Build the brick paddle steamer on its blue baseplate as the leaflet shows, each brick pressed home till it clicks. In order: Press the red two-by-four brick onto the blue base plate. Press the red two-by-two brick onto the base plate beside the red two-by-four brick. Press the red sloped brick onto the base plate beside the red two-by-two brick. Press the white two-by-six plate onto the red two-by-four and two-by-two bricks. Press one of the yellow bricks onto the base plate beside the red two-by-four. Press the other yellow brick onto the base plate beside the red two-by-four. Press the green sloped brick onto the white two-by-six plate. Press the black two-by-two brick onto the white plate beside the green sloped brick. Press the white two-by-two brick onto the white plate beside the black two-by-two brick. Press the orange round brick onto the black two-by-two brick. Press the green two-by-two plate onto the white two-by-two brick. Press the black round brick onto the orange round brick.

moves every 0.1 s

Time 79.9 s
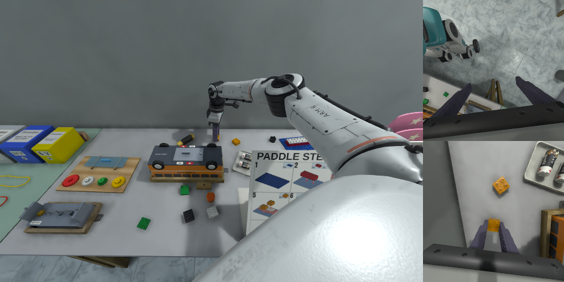C543 R505631396500600500475500403030e545541336 L382560210500600500416500446128e405505139 E467543

R518472500499507500500
R534474499499513500500
R546481499500515500500
R550488499500516500500e541484495
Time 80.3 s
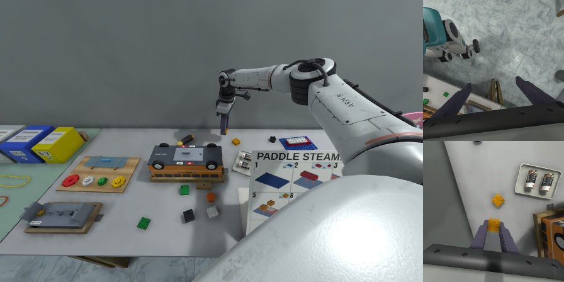C543 R518619396500600501460501408030e560533335 L382560210500600500416500446128e405505139 E467543

R551492499499516500500e537489493
R552494499499516500500
R553496499499516499500
R552497499500515499500
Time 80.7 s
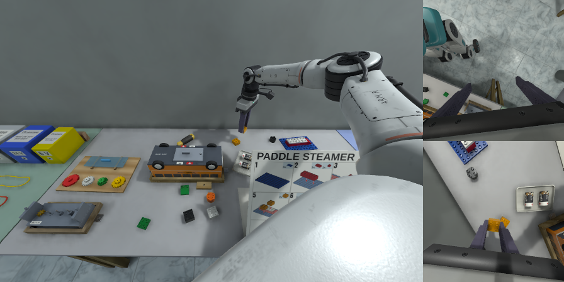C543 R541616395500600500438500421030e576530332 L382560210500600500416500446128e405505139 E467543

R552497499500515500500
R552497499500516500500e530505487
R552498500500516499500e526507487
R552498500500516499500
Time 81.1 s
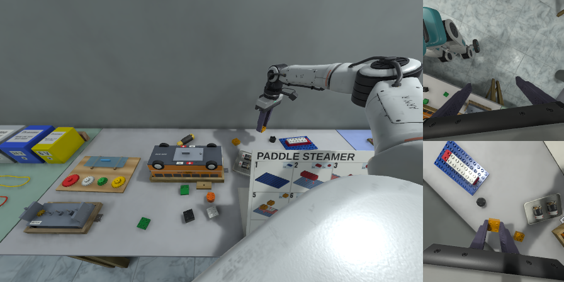C543 R565615395500600500421500438030e590531326 L382560210500600500416500446128e405505139 E467543

R552498499500516500500
R552498499500515500500
R552500499500515500500
R551503500500516499500
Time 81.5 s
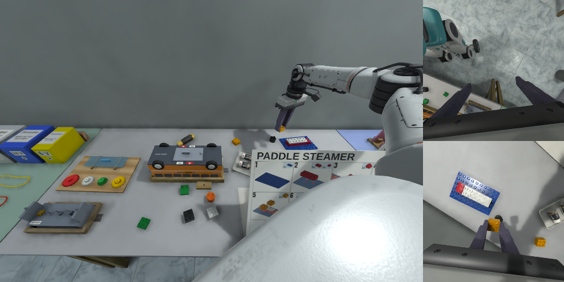C543 R585614394499600500410499456030e597533321 L382560210500600500416500446128e405505139 E467543

R547507500500516499500
R540510499500515499500
R527512500500514499500
R513511501500511500500
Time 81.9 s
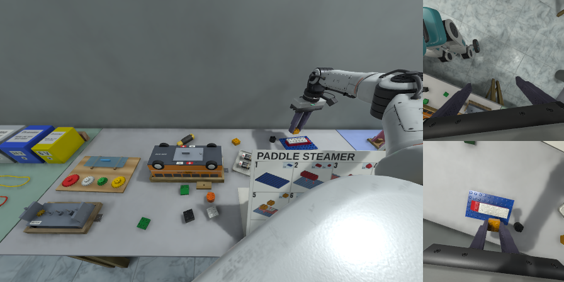C543 R605619394500600500402500482030e598536321 L382560210500600500416500446128e405505139 E467543

R504507501500506500500
R501502500
hold
hold
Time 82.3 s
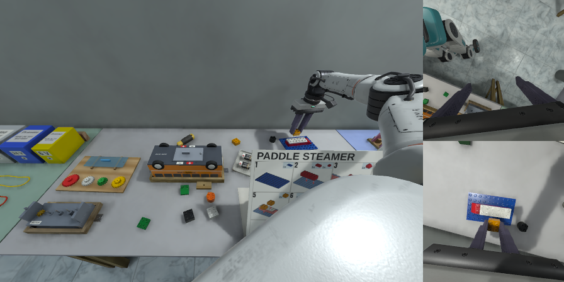C543 R606620394500600500401500487030e597537321 L382560210500600500416500446128e405505139 E467543

R499507500
R499514500501499499500
R499518501
R500517500500500500500
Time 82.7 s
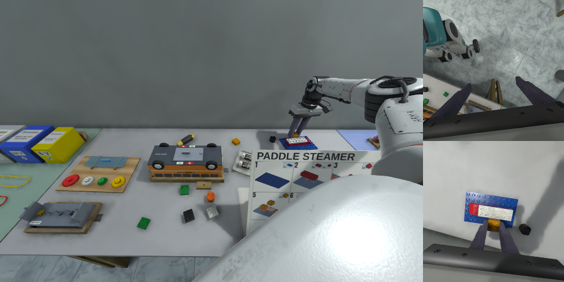C543 R606626394501600500401501486030e597539321 L382560210500600500416500446128e405505139 E467543

R500511499
R500505498
R500504498
R501504499
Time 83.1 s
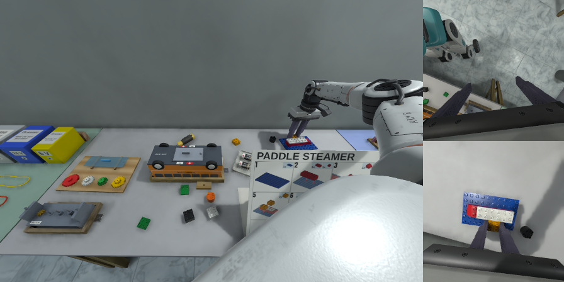C543 R606629393501600500401501487030e596540322 L382560210500600500416500446128e405505139 E467543

hold
hold
R500506500
R500510500
R500512500
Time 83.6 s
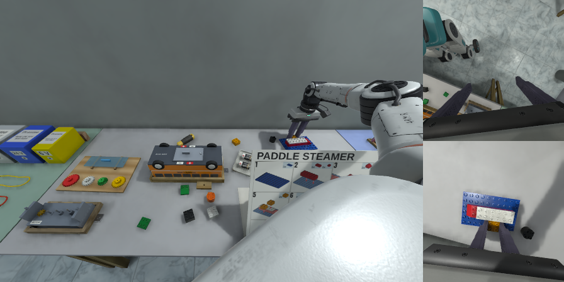C543 R606630393501600500401501487030e596541322 L382560210500600500416500446128e405505140 E467543

R500514500
R500515500
R500514500
R500509500
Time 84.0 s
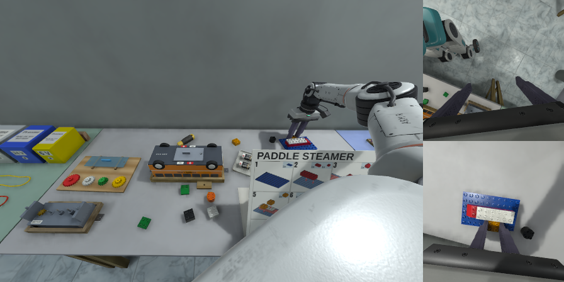C543 R607630394500600500401500487030e595542324 L382561210500600500416500446128e406505140 E467543

R500503500
R500502500
hold
hold
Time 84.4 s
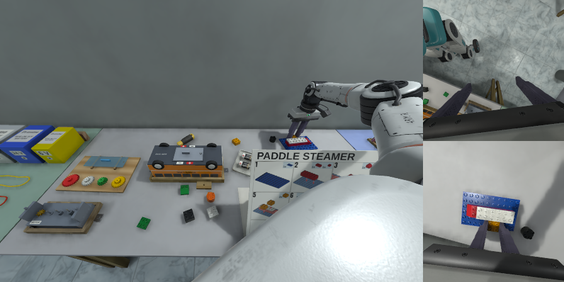C543 R606630393500600500401500487030e596541322 L382560210500600500416500446128e405505139 E467543

hold
R500501500500500500518
R500500500
hold
hold
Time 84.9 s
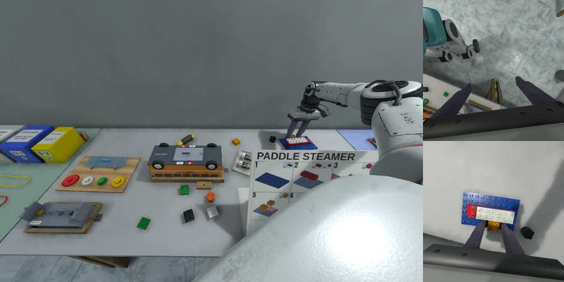C543 R606630393500600500401500487048e596541322 L382560210500600500416500446128e405505139 E467543

hold
hold
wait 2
R500490500500500500510
R499479500500499500500
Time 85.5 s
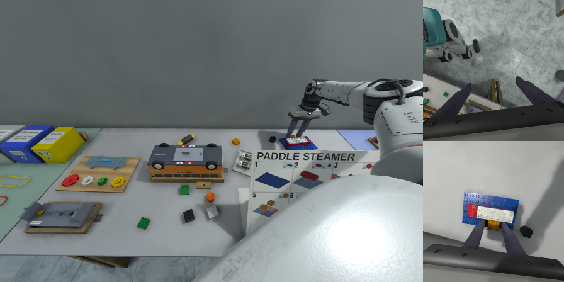C543 R606628393500600500401500487048e597540321 L382560210500600500416500446128e405505139 E467543

R493477499500492500500
R486482499500486500500
R481487499500483500500
R477491498500482500500e502492498
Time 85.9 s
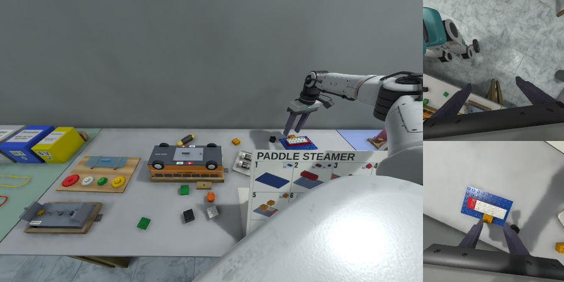C543 R599620393500600501406501466058e600536319 L382560210500600500416500446128e405505139 E467543

R475494498500483500500
R475495498499483500500
R475496498499483500500
R474497498500483501500
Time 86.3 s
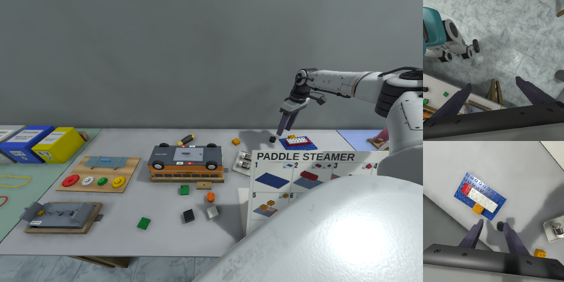C543 R590618392501600500417501445058e599534319 L382560210500600500416500446128e405505139 E467543

R475498498500482501500
R475499498500482500500
R474499498500483500500
R474499498500483500500
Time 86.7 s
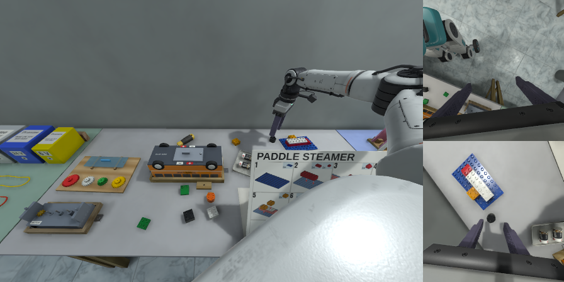C543 R577617391500600500437500422058e598534320 L382560210500600500416500446128e405505139 E467543

R475499498500483500500
R475499498500483500500
R475500498500483500500
R475500498499483500500
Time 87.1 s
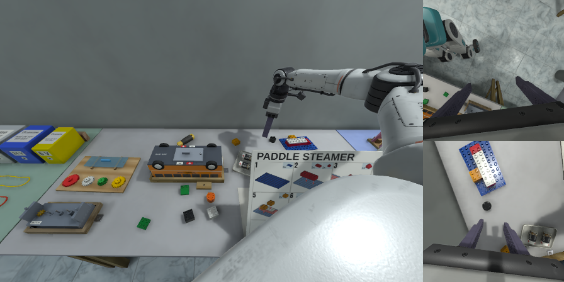C543 R566617390501600500460501408058e595533322 L382560210500600500416500446128e405505139 E467543

R474500498499483501500
R474500498500483501500
R475501499500483500500e489495505
R475501499500483500500
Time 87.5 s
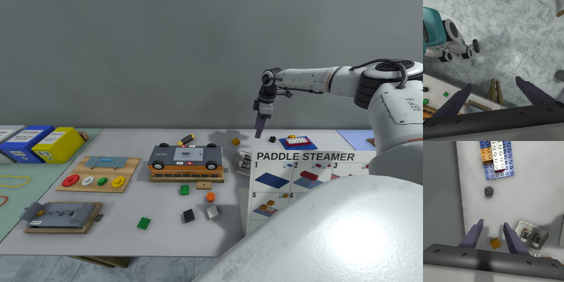C543 R554617390500600500486500401058e590532325 L382560210500600500416500446128e405505139 E467543

R474501499500482500500
R475502497500482500500
R475502498500483500500
R475503498500483500500
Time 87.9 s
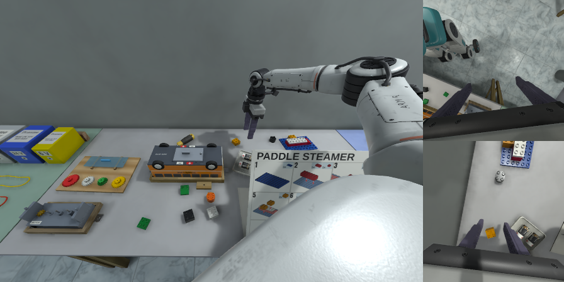C543 R544618389501600500510500400058e584531328 L382560210500600500416500446128e405505139 E467543

R475505498500483501500
R476506498500483501500
R479508499500483500500
R483510499500483500500
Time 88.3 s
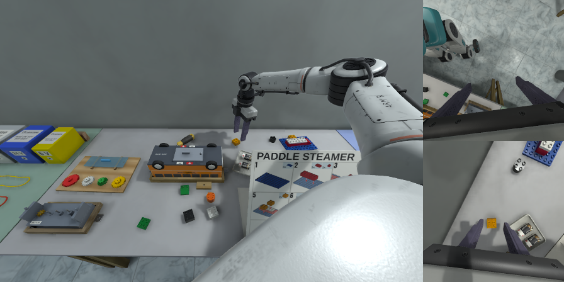C543 R533621388500600500539500408058e578532331 L382560210500600500416500446128e405505139 E467543

R490510500500485500500
R496508500500488500500
hold
R499501500500498501500
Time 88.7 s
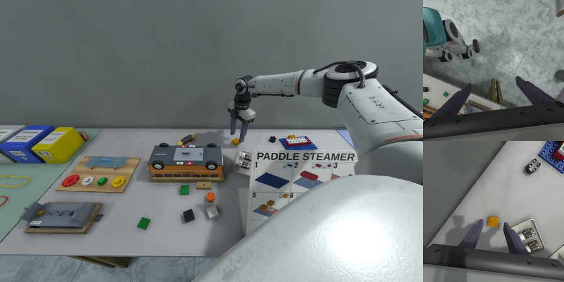C543 R531624388500600500552500414058e576534332 L382560210500600500416500446128e405505139 E467543

hold
hold
R501509500501501499500
R501518500501502499500
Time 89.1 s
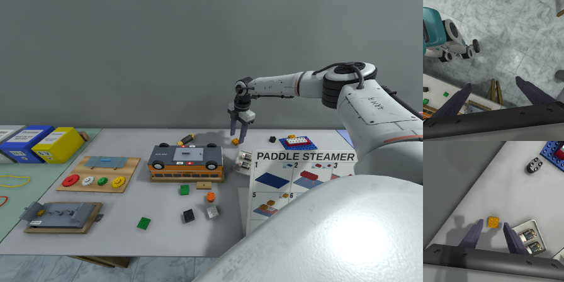C543 R531625388500600500552500414058e576535332 L382560210500600500416500446128e405505139 E467543

R500519500
R500515500
R500509500
hold
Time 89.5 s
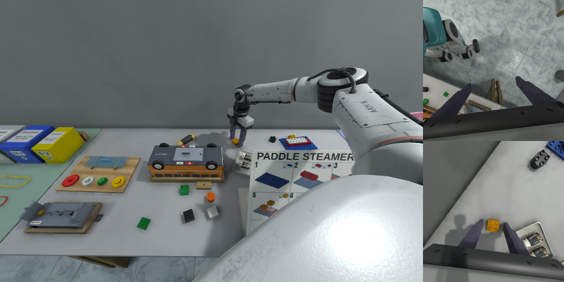C543 R531632388501600501551500414058e574537333 L382560210500600500416500446128e405505139 E467543

hold
R500499500500500500460
R500500500500500500460
R500500500500500500460
R500500500500500500460
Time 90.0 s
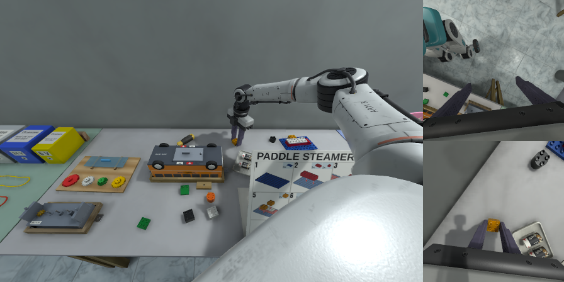C543 R531632388501600501551500414035e574538333 L382560210500600500416500446128e405505139 E467543

R500500500500500500465
hold
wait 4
R500489500
R500478500499499500500
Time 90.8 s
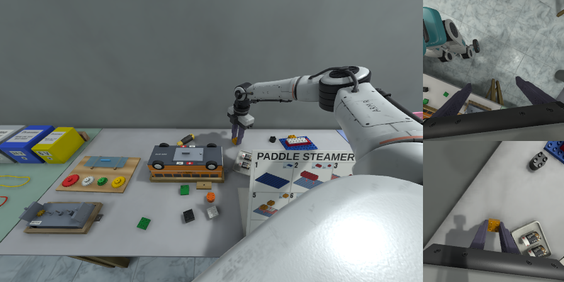C543 R531629388500600501551500414030e575537332 L382560210500600500416500446128e405505139 E467543

R500474500499493501500e504487498
R500475500499486500500
R500477500500483500500
R500480500500483500500
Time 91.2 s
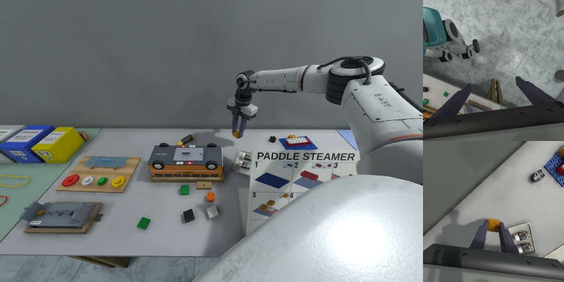C543 R531619388500600500565500424030e577532332 L382560210500600500416500446128e405505139 E467543

R500485500500485500500
R500490500500487500500
hold
R500499500500498500500
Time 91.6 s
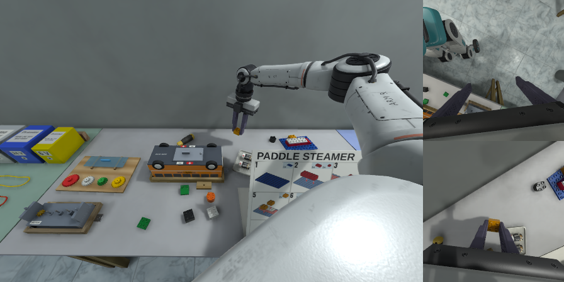C543 R531614388500600500578500437030e577530331 L382560210500600500416500446128e405505139 E467543

hold
hold
B501500495
B504500481
L500500501 B508500464
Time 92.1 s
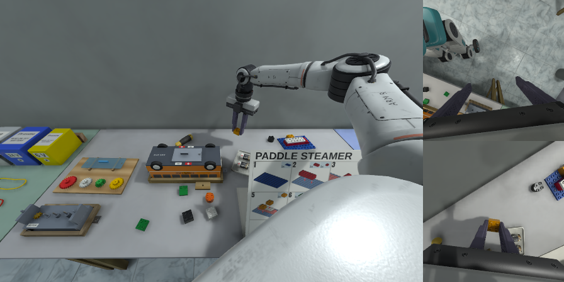C543 R531614388500600500578500437030e577530332 L382560210500600500416500446128e405505140 E467543

R501501501 B511499451
L500500502 B512499448
R501500500 B510500456
B506500471
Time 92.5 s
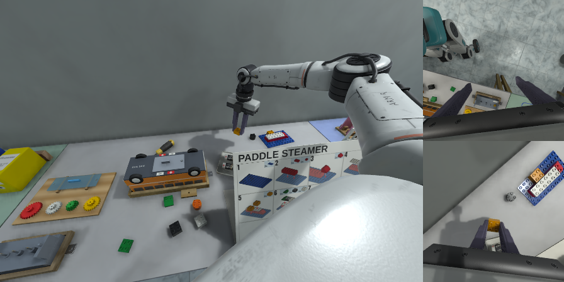C543 R532614388500600500578500437030e578530331 L382560210500600500416500446128e405504139 E467543

R499499499 L500500498
R498499500 L500500498
hold
hold
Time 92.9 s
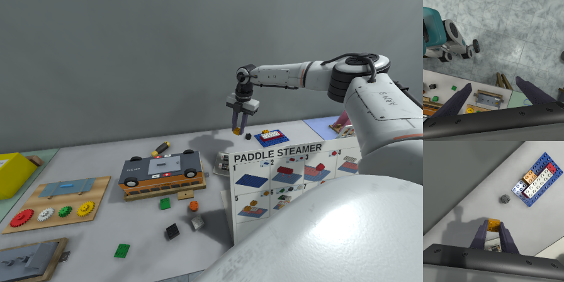C543 R531614388500600500578500437030e577530331 L382560210500600500416500446128e405505140 E467543

hold
hold
hold
R507500500500493500500
R516500500500486500500
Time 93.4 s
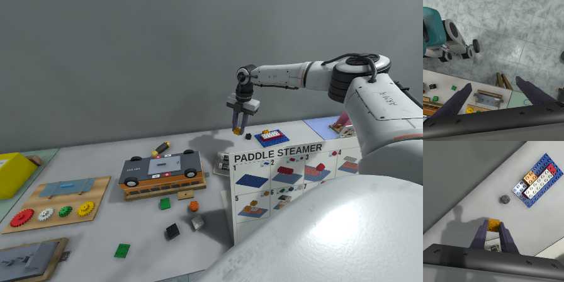C543 R532614388500600500581500441030e578530331 L382560210500600500416500446128e405505139 E467543

R525499500500483500500
R531499500500483500500
R534499500500483500500
R535500500500483500500
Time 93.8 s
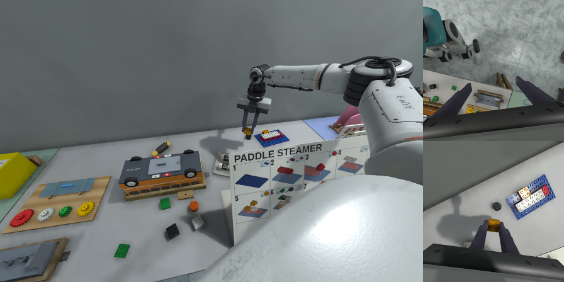C543 R545614388500600500593500464030e587532327 L382560210500600500416500446128e405505139 E467543

R535500500500484500500
R534501501500484499500
R534502501500483499500
R534503500500483500500
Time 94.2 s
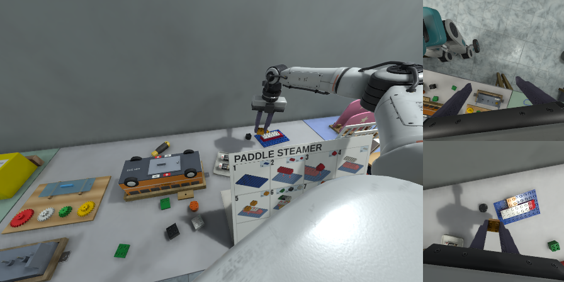C543 R558614388500600500599500485030e595533323 L382560210500600500416500446128e405505139 E467543

R535504500500483500500
R534505500500483499500
R530508500500484499500
R524511500500484500500
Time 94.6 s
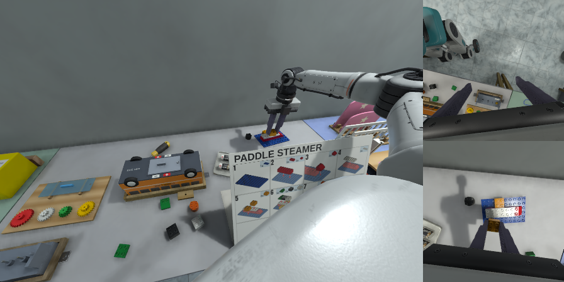C543 R575617388500600500599500514030e600535319 L382560210500600500416500446128e405505139 E467543

R516511500500485500500
R508509500500488500500
R502505500500493500500
hold
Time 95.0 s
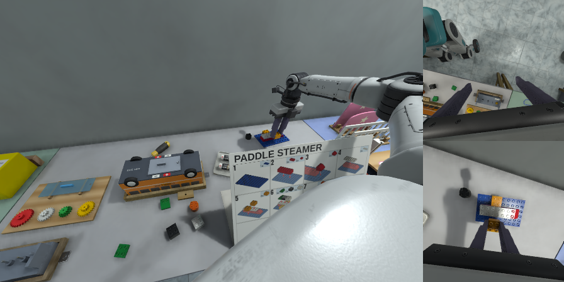C543 R580621388500600500595500532030e601536318 L382560210500600500416500446128e405505139 E467543

hold
hold
R501507500
R501513500
